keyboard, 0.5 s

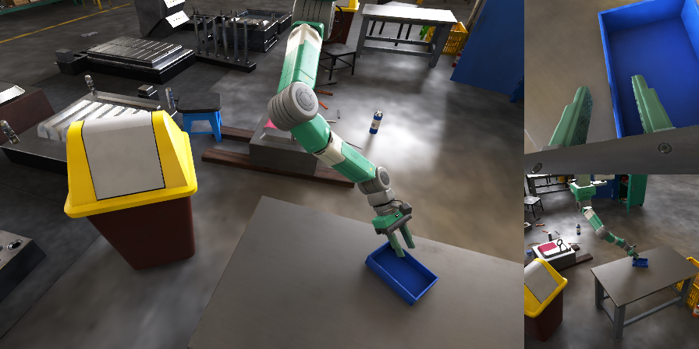R 437 728 486, 43 66 -61, -82 0 -57, 42. Camera 775, 1 67 75, 100 -1 0

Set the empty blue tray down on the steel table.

> a24 r89 w34 z68
